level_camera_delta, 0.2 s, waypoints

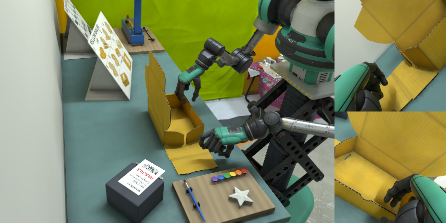R 110 611 994, 5 99 -10, -96 2 -30, 25, tips 15 26 124, 24 67 125, 6 66 125, -10 40 66, -22 39 59. L 173 661 738, -40 91 -7, 91 40 -1, 31, tips 16 -15 107, 16 -79 108, 6 -44 74, -10 -40 66, -21 -39 60. Base. Camera 689, 2 56 83, 100 -4 0

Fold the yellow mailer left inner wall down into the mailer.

R499521498500500499492t500504500i500496500m500495500r500500500l500501500 L491486506515495492499t501500500i500501500m501500500r500500500l500500501 B500500500
